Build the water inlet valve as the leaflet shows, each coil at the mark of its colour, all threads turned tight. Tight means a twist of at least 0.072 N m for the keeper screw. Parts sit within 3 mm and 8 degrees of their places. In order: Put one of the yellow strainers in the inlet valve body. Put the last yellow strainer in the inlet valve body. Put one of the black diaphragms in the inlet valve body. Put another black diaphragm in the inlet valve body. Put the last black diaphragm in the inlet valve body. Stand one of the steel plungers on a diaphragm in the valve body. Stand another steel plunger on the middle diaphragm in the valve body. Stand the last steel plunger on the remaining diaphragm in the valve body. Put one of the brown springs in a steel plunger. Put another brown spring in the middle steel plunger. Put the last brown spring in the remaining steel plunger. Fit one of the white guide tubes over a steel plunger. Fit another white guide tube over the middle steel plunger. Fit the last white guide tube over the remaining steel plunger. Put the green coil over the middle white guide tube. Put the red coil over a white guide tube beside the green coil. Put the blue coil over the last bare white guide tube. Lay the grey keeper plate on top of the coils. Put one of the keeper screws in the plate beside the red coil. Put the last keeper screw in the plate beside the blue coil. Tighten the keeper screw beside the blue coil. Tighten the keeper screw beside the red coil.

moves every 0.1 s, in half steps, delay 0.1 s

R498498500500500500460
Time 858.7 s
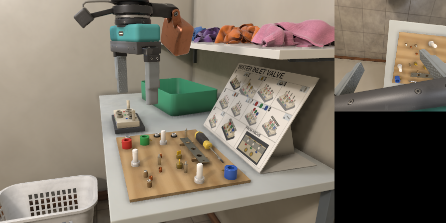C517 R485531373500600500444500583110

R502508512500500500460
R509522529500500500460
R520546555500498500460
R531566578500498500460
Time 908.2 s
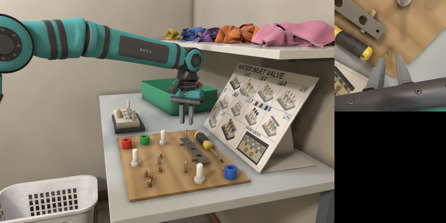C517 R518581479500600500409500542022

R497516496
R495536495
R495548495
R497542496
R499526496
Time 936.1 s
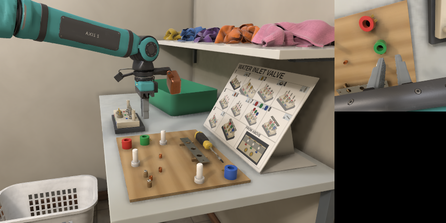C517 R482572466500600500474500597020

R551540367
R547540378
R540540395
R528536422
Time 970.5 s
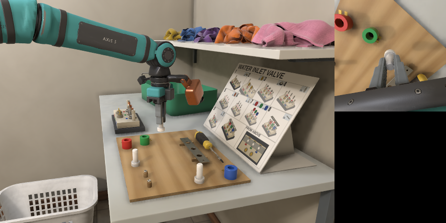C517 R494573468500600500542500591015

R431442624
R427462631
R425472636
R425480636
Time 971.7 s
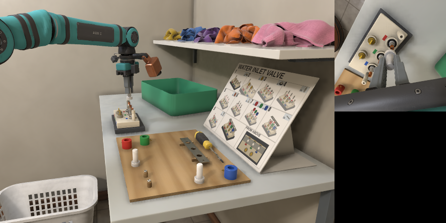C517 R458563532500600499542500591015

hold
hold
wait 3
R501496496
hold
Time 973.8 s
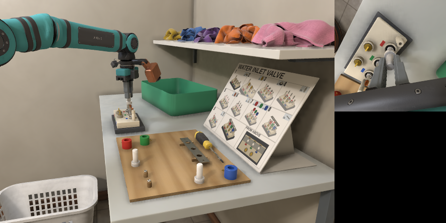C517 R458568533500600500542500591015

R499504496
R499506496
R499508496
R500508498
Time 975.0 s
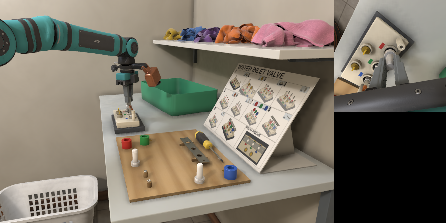C517 R458573533500600500542500591015

R500504498
R499504496
hold
R499502496
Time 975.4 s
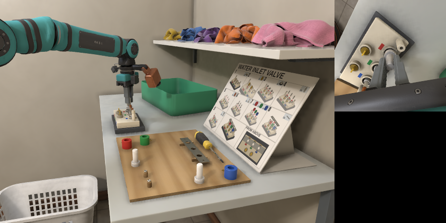C517 R458574533500600500542500591015

R500502498
R500504498
R500506498
hold
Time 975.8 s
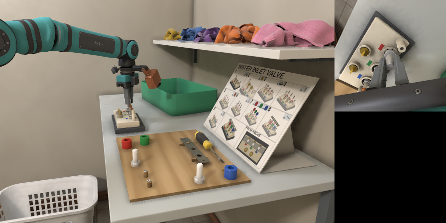C517 R458575533500600500542500591015

hold
hold
R497498496500500500513
hold
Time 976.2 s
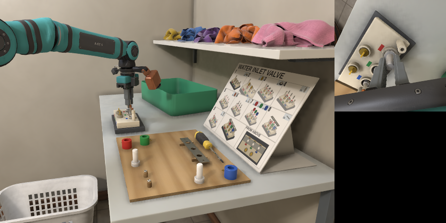C517 R458576533500600500542500591015

hold
R500496498
R500492498
R500472498
R501452494
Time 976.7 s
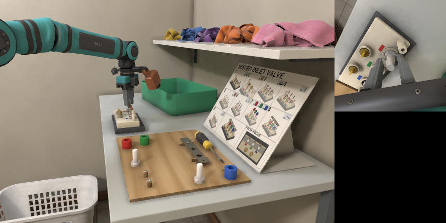C517 R457576533500600500542500591028

R503446473
R508456444
R515472404
R520484374
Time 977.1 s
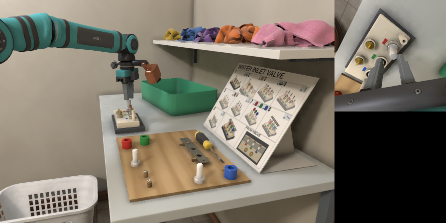C517 R458569529500600500542500591028

R522492356
R523498351
R523502349
R523504349
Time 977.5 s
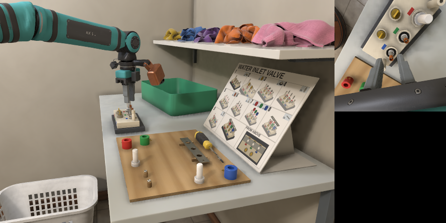C517 R462567506500600500542500591028

R523506349
R523506349
R523506349
R521506350
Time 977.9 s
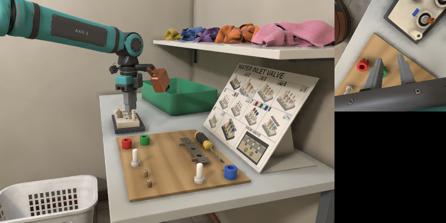C517 R467569479500600500542500591028

R521508350
R523510351
R524512353
R523514358
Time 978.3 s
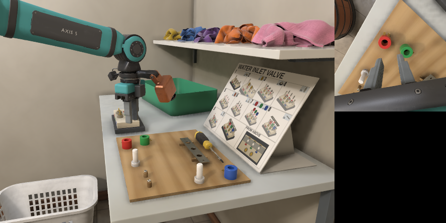C517 R472570452500600501542500591028

R520516374
R515518395
R511520429
R506522456
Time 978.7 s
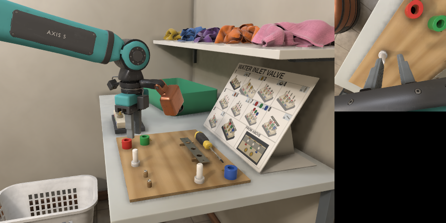C517 R476574429500600501542500591028

R502516479
hold
hold
hold
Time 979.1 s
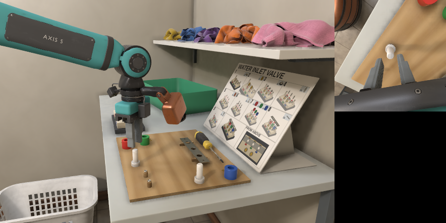C517 R477577423500600500542500591028

hold
hold
R498498502
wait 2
R498498500
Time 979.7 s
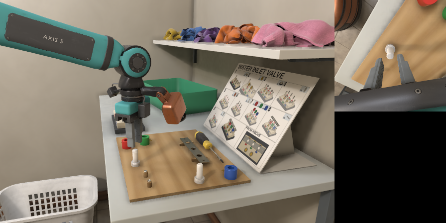C517 R477577424500600500542500591028

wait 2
R498520498
R500540498
R500552498
R500546500
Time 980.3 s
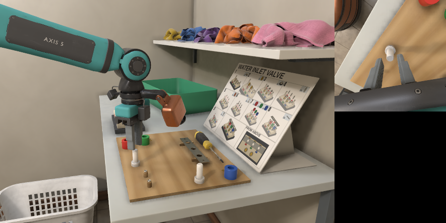C517 R477580424500600500542500591028

R498528498
hold
R498500498
hold
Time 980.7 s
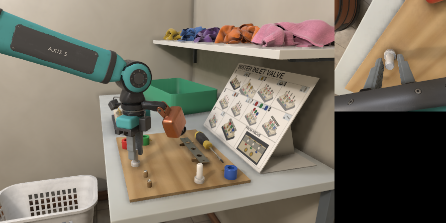C517 R477587424500600500542500591028

hold
R498498500500500500472
hold
hold
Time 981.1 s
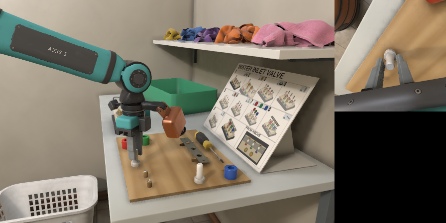C517 R477587424500600500542500591015

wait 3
R498492498
R498482500
R496454511
R495424529
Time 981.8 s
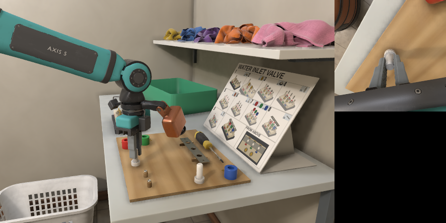C517 R477586424500600500542500591015

R490408565
R484410601
R480428632
R476444647
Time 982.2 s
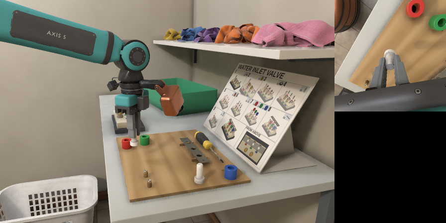C517 R475572433500600500542500591015

R475462653
R476474655
R476482655
R476486657
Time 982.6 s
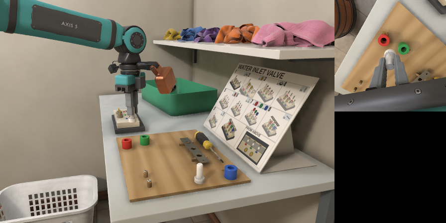C517 R471564460500600499542501591015

R474490657
R476494657
R476496655
R477498653
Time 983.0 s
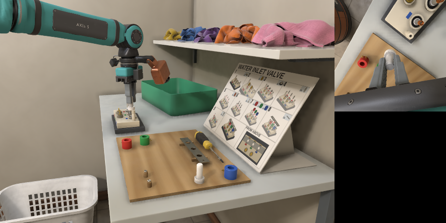C517 R466562489500600499542501591015

R479502638
R483506615
R488512577
R492518546
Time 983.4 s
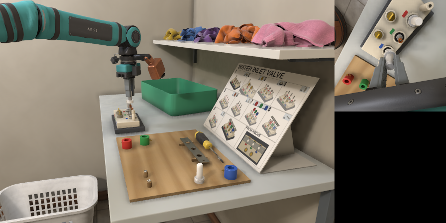C517 R462562514500600499542501591015

R495514519
R499506506
hold
hold
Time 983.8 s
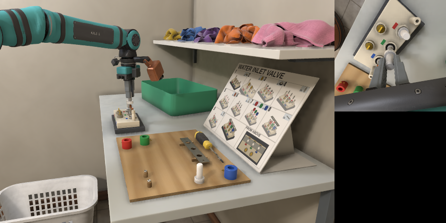C517 R461565521500600500542500591015

hold
hold
hold
R499496494
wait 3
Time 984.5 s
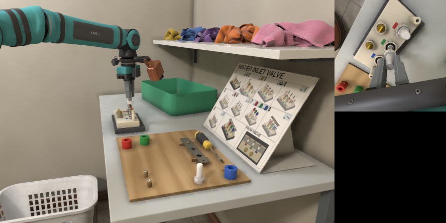C517 R461565520500600500542500591015

hold
R500500498
R500504498
R500508498
R500510498
R500510498
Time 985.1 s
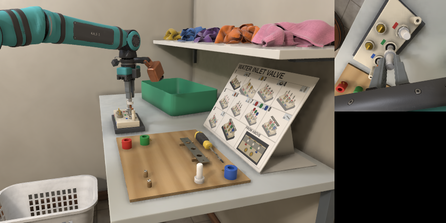C517 R461566520500600500542500591015

R500510498
R500508498
R500504498
R500502498
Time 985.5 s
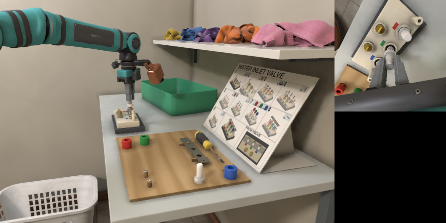C517 R461568520500600500542500591015

hold
R499502496
R499504496
R499506496
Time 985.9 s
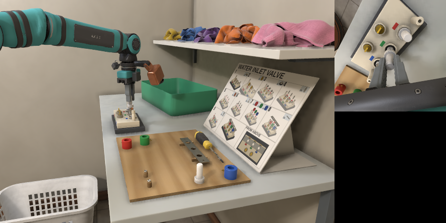C517 R461569520500600500542500591015

R500506498
R500508498
R500508498
R499508496
